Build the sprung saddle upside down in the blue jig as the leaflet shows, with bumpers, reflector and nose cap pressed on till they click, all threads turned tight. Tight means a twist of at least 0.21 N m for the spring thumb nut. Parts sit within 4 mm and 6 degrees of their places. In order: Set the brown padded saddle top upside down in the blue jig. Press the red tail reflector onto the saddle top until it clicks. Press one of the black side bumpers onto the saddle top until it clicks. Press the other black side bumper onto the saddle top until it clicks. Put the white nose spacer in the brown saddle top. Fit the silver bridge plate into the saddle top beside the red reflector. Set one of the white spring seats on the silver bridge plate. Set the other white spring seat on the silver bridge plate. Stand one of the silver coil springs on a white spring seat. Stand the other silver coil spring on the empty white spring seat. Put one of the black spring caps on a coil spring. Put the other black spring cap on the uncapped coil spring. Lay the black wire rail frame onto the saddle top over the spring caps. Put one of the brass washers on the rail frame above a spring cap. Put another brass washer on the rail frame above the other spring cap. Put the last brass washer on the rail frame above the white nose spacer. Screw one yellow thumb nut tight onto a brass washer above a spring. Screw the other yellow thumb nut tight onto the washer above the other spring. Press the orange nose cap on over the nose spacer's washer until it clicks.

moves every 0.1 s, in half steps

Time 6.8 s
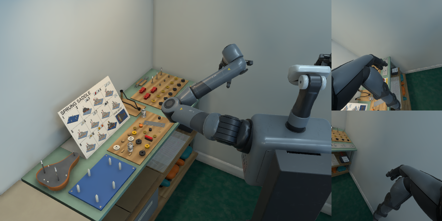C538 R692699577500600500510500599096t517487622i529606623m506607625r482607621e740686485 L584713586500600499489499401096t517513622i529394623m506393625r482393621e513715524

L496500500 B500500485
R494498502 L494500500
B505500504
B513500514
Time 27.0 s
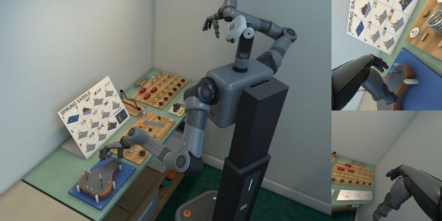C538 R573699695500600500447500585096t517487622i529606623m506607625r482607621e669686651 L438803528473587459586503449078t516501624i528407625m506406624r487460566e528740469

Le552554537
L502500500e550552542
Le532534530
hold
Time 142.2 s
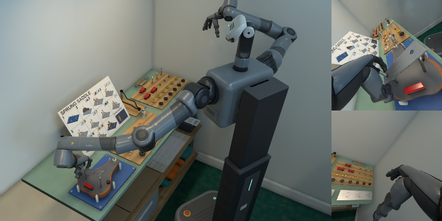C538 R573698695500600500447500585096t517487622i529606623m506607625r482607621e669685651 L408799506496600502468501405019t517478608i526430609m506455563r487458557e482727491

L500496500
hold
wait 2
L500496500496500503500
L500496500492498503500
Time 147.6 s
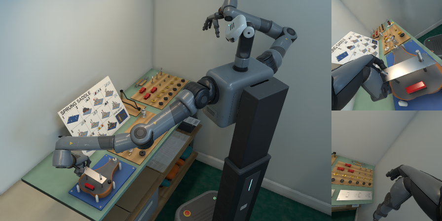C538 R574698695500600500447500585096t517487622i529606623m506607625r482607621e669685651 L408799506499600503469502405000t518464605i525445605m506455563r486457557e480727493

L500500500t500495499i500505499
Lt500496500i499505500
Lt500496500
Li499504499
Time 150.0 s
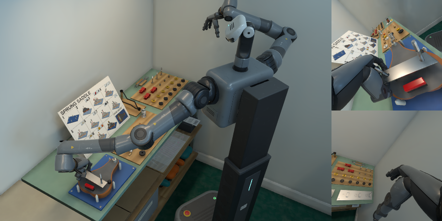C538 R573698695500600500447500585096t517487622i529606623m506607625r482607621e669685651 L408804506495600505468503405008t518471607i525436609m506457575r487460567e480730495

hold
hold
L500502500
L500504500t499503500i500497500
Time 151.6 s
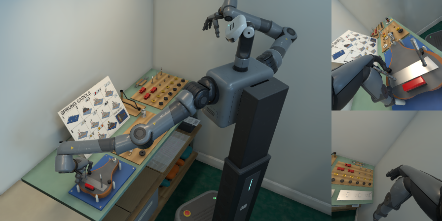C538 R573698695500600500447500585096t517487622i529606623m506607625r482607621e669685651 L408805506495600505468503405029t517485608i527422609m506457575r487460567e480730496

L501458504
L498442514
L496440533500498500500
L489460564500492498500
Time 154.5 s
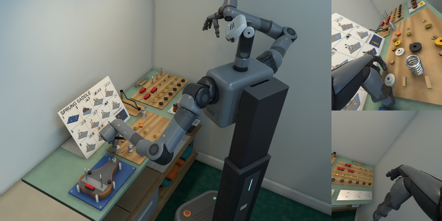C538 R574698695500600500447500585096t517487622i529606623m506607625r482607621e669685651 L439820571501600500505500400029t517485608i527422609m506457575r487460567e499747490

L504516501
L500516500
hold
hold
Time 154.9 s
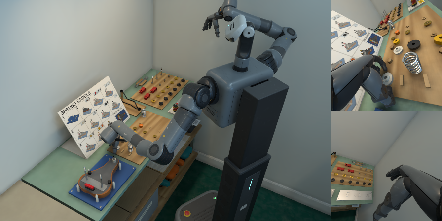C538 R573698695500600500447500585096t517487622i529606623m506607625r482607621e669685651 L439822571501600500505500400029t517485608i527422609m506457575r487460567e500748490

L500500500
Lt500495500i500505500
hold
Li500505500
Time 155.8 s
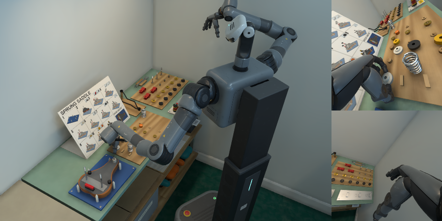C538 R574698695500600500447500585096t517487622i529606623m506607625r482607621e669685651 L439822571501600500505500400019t517479608i526431609m506457575r487460567e500748490

Lt501495498i500506497m500500497r500500497
Lt501492497i500509496
Lm500500497r500500497
Lt500491498i499510497m500500497r500500497
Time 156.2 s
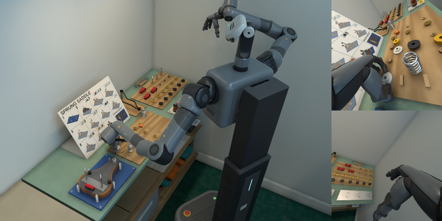C538 R573698695500600500447500585096t517487622i529606623m506607625r482607621e669685651 L439822571501600500505500400017t517478607i526432609m506456572r487460564e500748490

Lt500494499i499507498m500500497r500500497
Lt501497500i500505499m500500497r500500497
Lt501497499m500500497r500500497
L500494500m500500497
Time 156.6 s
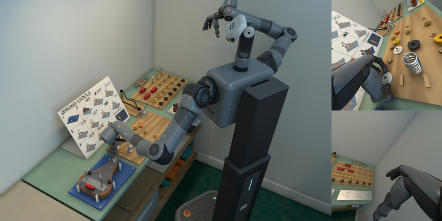C538 R574698695500600500447500585096t517487622i529606623m506607625r482607621e669685651 L439822571501600500505500400017t517478608i526431609m506456568r487460560e500748490

L500480500m500500497r500499498
L500464498
L499452496
L500442484m500499499r500499499
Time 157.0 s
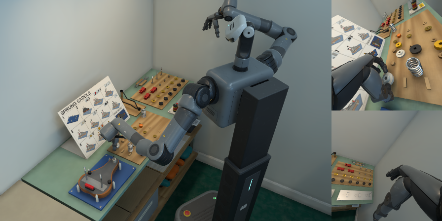C538 R573698695500600500447500585096t517487622i529606623m506607625r482607621e669685651 L439815570501600500505500400017t517477608i526432609m506456565r487459558e500745488

L498434468
L495436446i500506498r500499499
L494446424t501496498i500507497m500500499r500499499
L491458408t501495498
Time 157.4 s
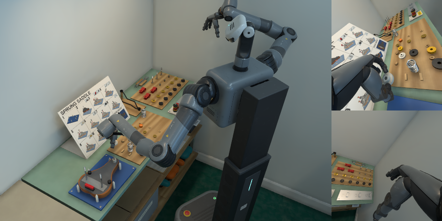C538 R573698695500600500447500585096t517487622i529606623m506607625r482607621e669685651 L438802559501600500505500400017t517477608i526432609m506455564r487458557e502738479

L489466403t501494498i500508496
L489470403498500500500t501493498i499509496
L491472402t501492498i499510496
L491470402t501492497
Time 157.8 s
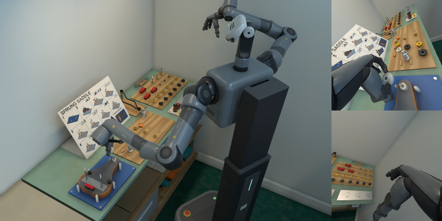C538 R573698695500600500447500585096t517487622i529606623m506607625r482607621e669685651 L435795538500600500506500400017t517477608i526432609m506456564r486457557e509733471

L491470402
L490470400
L490472400498502500500
L489472405e510478484
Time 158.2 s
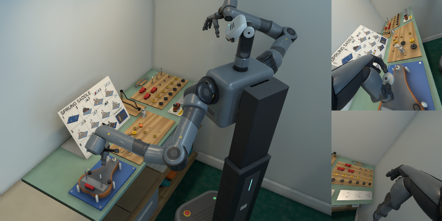C538 R573698695500600500447500585096t517487622i529606623m506607625r482607621e669685651 L433788516500600499505499400017t517477608i526432609m506456564r486457557e514729466

L489472407e506476485
L492476412t501493497i499508496m500499499
L494484426t501492497i499509496
L495496448i499510496
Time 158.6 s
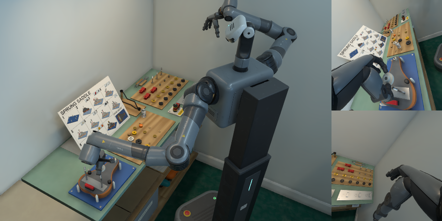C538 R573698695500600500447500585096t517487622i529606623m506607625r482607621e669685651 L431783497500600499505499400017t517477608i526432609m506455563r486457557e516725464

L496514474t501495498i500507497
L497520492t501497498i500505498
L500514500m500500501
L500506500
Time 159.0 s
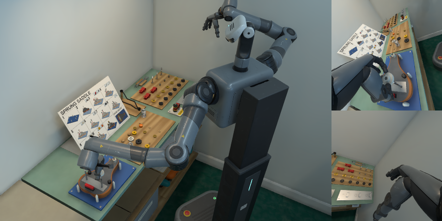C538 R573698695500600500447500585096t517487622i529606623m506607625r482607621e669685651 L431786494500600499505499400017t517477608i526432609m506455563r486457557e515726464

hold
hold
hold
hold
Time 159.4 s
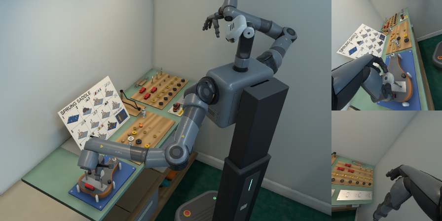C538 R573698695500600500447500585096t517487622i529606623m506607625r482607621e669685651 L431786494500600499505499400017t517477608i526432609m506455564r486457557e515726464

L500500502490500503500
L500500502483500506500
L500498502485500506500
L500498502492500503500
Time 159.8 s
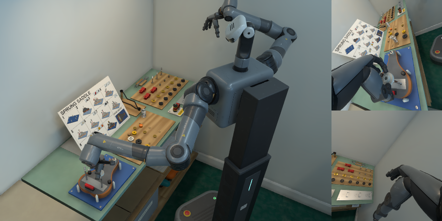C538 R574698695500600500447500585096t517487622i529606623m506607625r482607621e669685651 L431786494496599489505489401017t517477608i526432609m506455564r486457557e516724463

hold
hold
hold
L500504500498500502500
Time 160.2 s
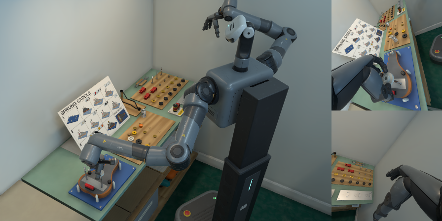C538 R573698695500600500447500585096t517487622i529606623m506607625r482607621e669685651 L430786494496599489505489401017t517477608i526432609m506455564r486457557e516724463

L500508500
L502508500
L500506500
L500504500
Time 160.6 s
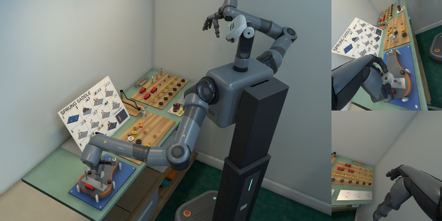C538 R573698695500600500447500585096t517487622i529606623m506607625r482607621e669685651 L431788493495599488505488401017t517477608i526432609m506455564r486457557e516724463

hold
hold
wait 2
L500516500
L500534500
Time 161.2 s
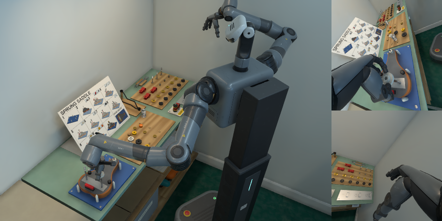C538 R574698695500600500447500585096t517487622i529606623m506607625r482607621e669685651 L431789494496599488505488401017t517477608i526432609m506455564r486457557e516725463

L500540500
L500540500
L500538500500500500500
L500540500e493508507
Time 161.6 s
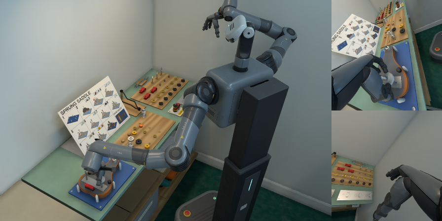C538 R573698695500600500447500585096t517487622i529606623m506607625r482607621e669685651 L431798493496599488505488401017t517477608i526432609m506455564r486457557e516728465

L500538500
L500534500
L500528500t500497499
L500520500500500500500t500498499i500504499
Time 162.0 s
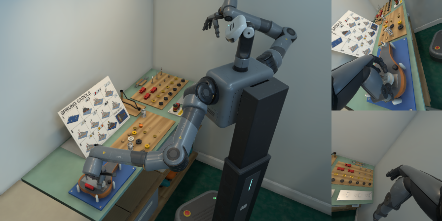C538 R573698695500600500447500585096t517487622i529606623m506607625r482607621e669685651 L430806494496599488505488401017t517477608i526432609m506455564r486457557e514731467

L502510500t500499500i500501500
Lt500501500i500499500
Lt500502500i500498500
Lt500503500i500497500
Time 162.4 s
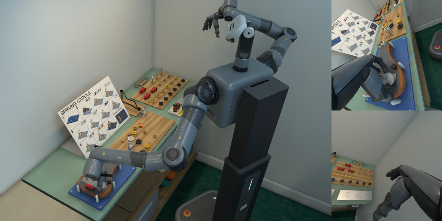C538 R573698695500600500447500585096t517487622i529606623m506607625r482607621e669685651 L431807494496599488505488401019t517478608i526431609m506455564r486457557e514731467

L500500500t500504500i500495500m500501502r500501501
Lt500504500i500495500m500501505r500501505
Lm500500506
Lm500500506r500501505
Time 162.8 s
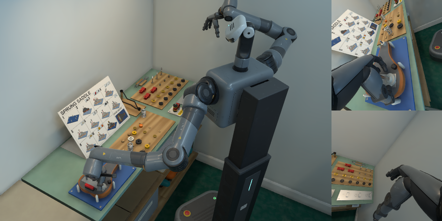C538 R573698695500600500447500585096t517487622i529606623m506607625r482607621e669685651 L431807494496599488505488401025t517483608i526425610m506456568r487458561e514731467

Lm500500506r500501505
Lr500501505
Lm500501503
hold
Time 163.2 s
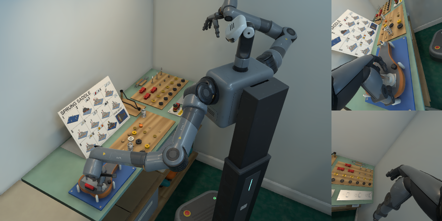C538 R573698695500600500447500585096t517487622i529606623m506607625r482607621e669685651 L431807494496599488505488401026t517483608i527425610m506456574r487460566e514731467

hold
L500478500
L500456500
L504436501
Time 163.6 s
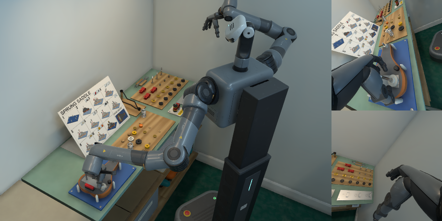C538 R573698695500600500447500585096t517487622i529606623m506607625r482607621e669685651 L431801494496599488505488401026t517483608i527425610m506457575r487460567e515729466

L510424503
L530424510502506498500
L548434524502512498500e541496486
L557472547504514497500e543534504
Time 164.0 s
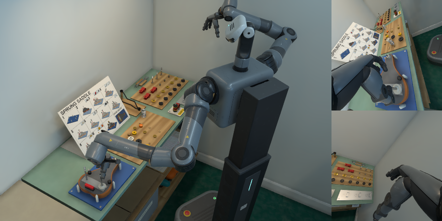C538 R573698695500600500447500585096t517487622i529606623m506607625r482607621e669685651 L438786497495599489499489401026t517483608i527425610m506457575r487460567e521725462

L556512569504516497500e533550518
L543530589504520497500
L526530597504522497500
L516530601503522495500
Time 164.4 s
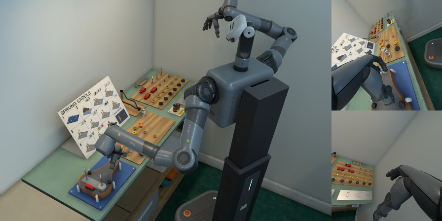C538 R573698695500600500447500585096t517487622i529606623m506607625r482607621e669685651 L447792517496600492484492402026t517483608i527425610m506457575r487460567e524733466

L512528601504520497500
L512526601504518497500
L514526599504518497500
L512526599504520497500
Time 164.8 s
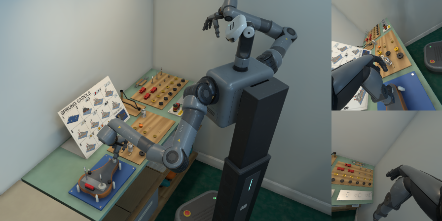C538 R574698695500600500447500585096t517487622i529606623m506607625r482607621e669685651 L449798539497600495470494405026t517483608i527425610m506457575r487460567e515738472

L510526600504520497500
L510528600502518498500
L512528601502518500500
L512526601504518497500
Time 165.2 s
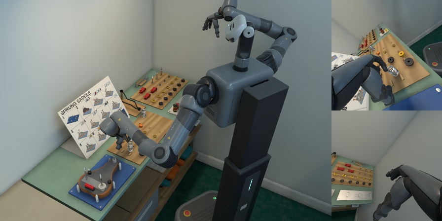C538 R573698695500600500447500585096t517487622i529606623m506607625r482607621e669685651 L452804561499600496456496410026t517483608i527425610m506457575r487460567e504743482

L512526601504518497500
L512526599504518497500
L511526595504518497500
L510524585502516500500
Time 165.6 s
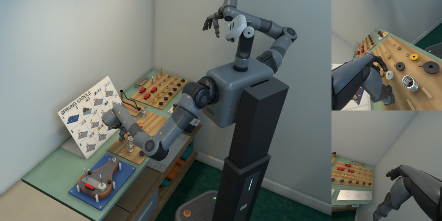C538 R573698695500600500447500585096t517487622i529606623m506607625r482607621e669685651 L454810583501600498444499417026t517483608i527425610m506457575r487460567e495748497

L508522572502514500500
L506522546
L503524520502504500500
L501518506
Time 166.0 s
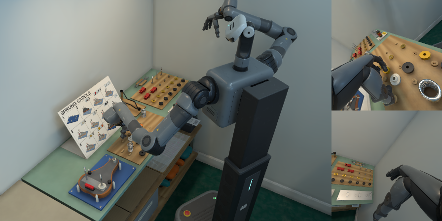C538 R574698695500600500447500585096t517487622i529606623m506607625r482607621e669685651 L455815591501600499439500420026t517483608i527425610m506457575r487460567e491751507

L501510504
hold
hold
hold
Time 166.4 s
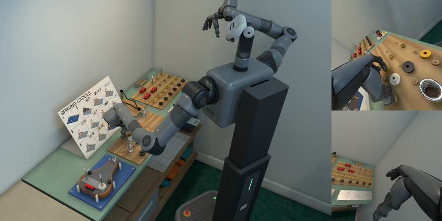C538 R573698695500600500447500585096t517487622i529606623m506607625r482607621e669685651 L455816592501600499439500420026t517483608i527425610m506457575r487459567e491752508

L507510495
L515522490
L515524490
L509518493
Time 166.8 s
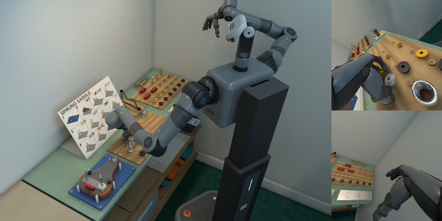C538 R573698695500600500447500585096t517487622i529606623m506607625r482607621e669685651 L458820590501600499439500420026t517483608i527425610m506457575r487460567e493752507

L504518497
L500516500
L500510500
hold
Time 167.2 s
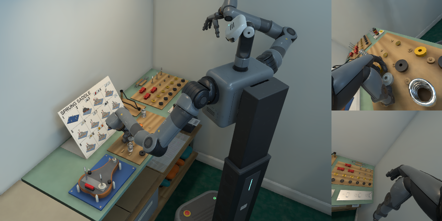C538 R573698695500600500447500585096t517487622i529606623m506607625r482607621e669685651 L458822590501600499439500420025t517483608i527425609m506457575r487460567e494753507

Lt500497500i500503500
Lt500494500i499505500
hold
Li499505500
Li499505500
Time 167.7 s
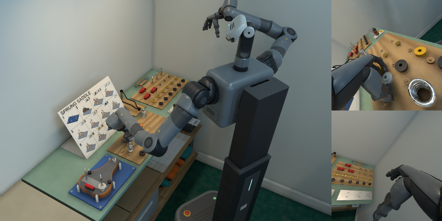C538 R574698695500600500447500585096t517487622i529606623m506607625r482607621e669685651 L458822590501600499439500420018t517478608i526430609m506457575r487460567e494753507

Li499505500
Lt500501499i500502499
Lt501497498i500504498m500500498r500500498
Lt501493497i500507496m500500497r500500497
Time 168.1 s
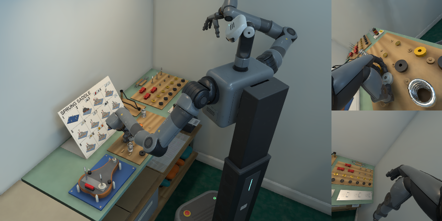C538 R574698695500600500447500585096t517487622i529606623m506607625r482607621e669685651 L458823590501600499439500420018t517479607i526432609m506457574r487459566e494753507

Lt501492498
Lt500491498i499509497m500500497r500500497
Lm500500497r500500497
Lt501492498m500500497
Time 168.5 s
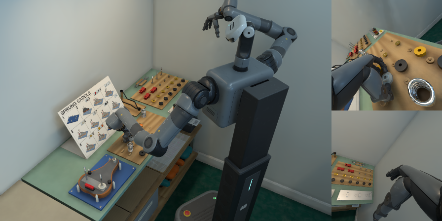C538 R574698695500600500447500585096t517487622i529606623m506607625r482607621e669685651 L458823590501600499440500420015t517476607i526433609m506456570r487459562e494753507

Lm500500497r500500497
hold
L498498500m500500497r500500497
L500486500
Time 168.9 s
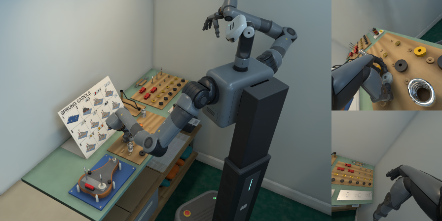C538 R573698695500600500447500585096t517487622i529606623m506607625r482607621e669685651 L458822590501600499440500420015t517476608i526433609m506456567r487459559e494753507

L500472500i499510496m500500497r500499498
L497458492
L490448483500496500500
L478450461500478500500m500499499r500499499
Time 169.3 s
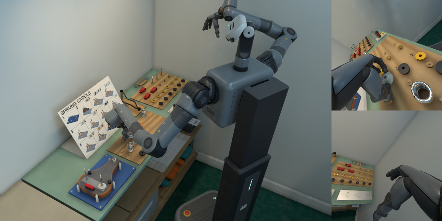C538 R573698695500600500447500585096t517487622i529606623m506607625r482607621e669685651 L457814588501600499440500420015t516476608i526433609m506456564r487458557e493751503

L465454434500460500500
L458462417500452500500
L453468412500450500500
L451470410500450500500
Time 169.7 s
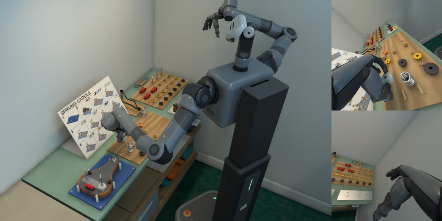C538 R573698695500600500447500585096t517487622i529606623m506607625r482607621e669685651 L448805572501600500470500404015t516476608i526433609m506455564r486458557e500747489

L451470410500450500500e544492454
L451470410500450500500
L451470410498450500500
L451468410498450498500
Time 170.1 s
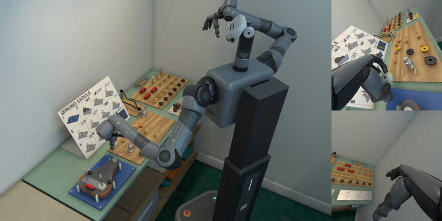C538 R573698695500600500447500585096t517487622i529606623m506607625r482607621e669685651 L437798552501600500509500400015t516476608i526433609m506455564r486458557e509745480

L451468410500450500500
L451470408500450500500
L451470410498450500500
L451470410498450500500
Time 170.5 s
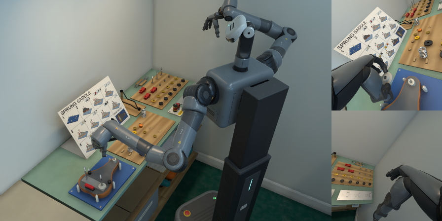C538 R573698695500600500447500585096t517487622i529606623m506607625r482607621e669685651 L426791532502600500545499411015t516476608i526433609m506455564r486458557e515743475

L451470410498450500500
L451470412498452500500
L452470414500452500500
L459478425500456500500
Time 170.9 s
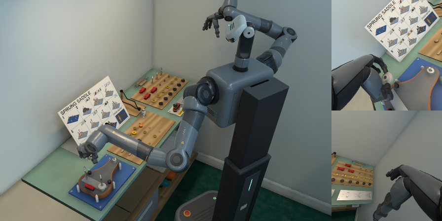C538 R573698695500600500447500585096t517487622i529606623m506607625r482607621e669685651 L416785512502600500575499434015t516476608i526433609m506455564r486458557e517741473

L467488440498464500500
L479504463498478500500
L492518485
L497518496
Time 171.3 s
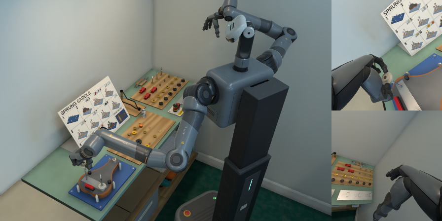C538 R573698695500600500447500585096t517487622i529606623m506607625r482607621e669685651 L411785503503600500586498449015t516476608i526433609m506455564r486458557e516742473

L500510500
L500504500
hold
hold
